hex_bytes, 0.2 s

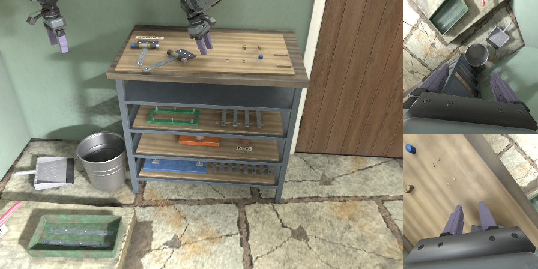R 22 677 1476, 31 95 1, -53 18 -83, 36. L -597 652 1450, 0 100 0, -65 0 76, 94. Base. Camera 1590, 0 61 79, 100 0 0

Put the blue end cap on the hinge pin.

A14625905936A4F6059DD800800800800800800000800800800
